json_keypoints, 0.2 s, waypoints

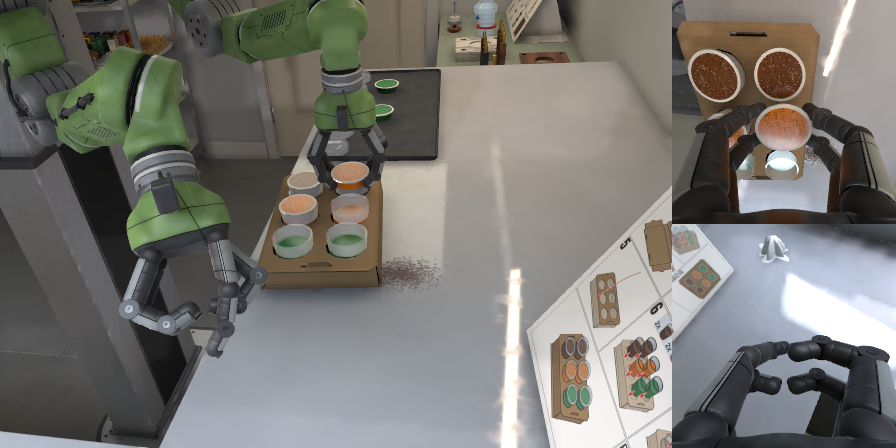R 411 -529 180, 35 -61 -71, -87 -50 0, 0, tips 0 0 147, 18 11 108, -18 11 108, -18 -11 108. L 464 -82 98, 0 1 -100, 100 9 0, 39, tips 19 27 147, 18 -27 147, -18 -28 147, -18 27 146. Base. Camera 618 -856 545, -20 80 -56, 98 17 -9
{"right": {"points": [368.3, -455.5, 265.4, 419.4, -523.9, 180.4, 402.0, -533.9, 180.3], "thumb": [0.4, 0.0, 146.5], "index": [18.4, 11.2, 108.4], "middle": [-18.4, 11.2, 108.2], "ring": [-18.4, -11.3, 108.3]}, "left": {"points": [464.1, -83.1, 217.8, 492.8, -79.8, 97.7, 434.4, -84.8, 98.0], "thumb": [18.9, 27.3, 146.9], "index": [18.4, -27.3, 146.7], "middle": [-18.4, -27.7, 146.8], "ring": [-18.4, 27.4, 146.4]}, "base": [0.0, 0.0, 0.000]}

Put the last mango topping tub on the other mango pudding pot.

{"right": {"points": [368.2, -455.8, 265.2, 419.3, -524.1, 180.2, 402.0, -534.1, 180.2], "thumb": [0.5, -0.1, 146.6], "index": [18.4, 11.4, 108.6], "middle": [-18.4, 11.3, 108.4], "ring": [-18.4, -11.4, 108.2]}, "left": {"points": [464.3, -114.6, 218.0, 492.8, -111.9, 98.0, 436.0, -117.3, 98.0], "thumb": [18.9, 26.4, 146.8], "index": [18.4, -26.6, 146.6], "middle": [-18.4, -26.1, 146.6], "ring": [-18.4, 26.9, 146.4]}}
